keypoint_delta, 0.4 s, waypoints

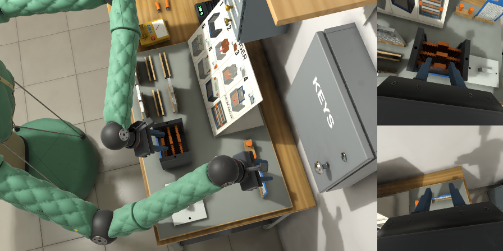R 199 1292 308, 68 72 17, 24 0 -97, 43. L -135 1372 433, 62 77 15, 23 0 -97, 42. Camera 1499, -3 94 34, 100 3 0

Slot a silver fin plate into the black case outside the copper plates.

R500500500 L497463508
